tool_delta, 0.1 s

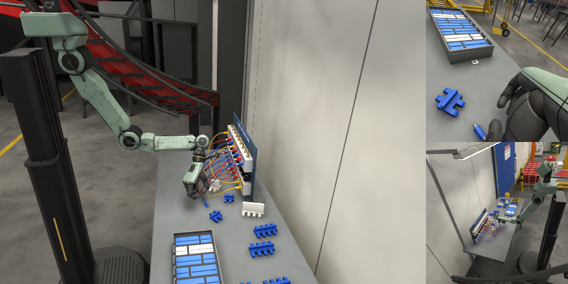R -51 822 1131, 29 95 -13, -69 11 -71, 13, tips 22 34 129, 23 79 131, 8 52 90, -13 49 79. Base. Camera 885, 0 43 90, 100 -1 0

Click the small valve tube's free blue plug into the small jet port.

R513501518494501511501t500499501i500500500m500500500r500500500 B500500500
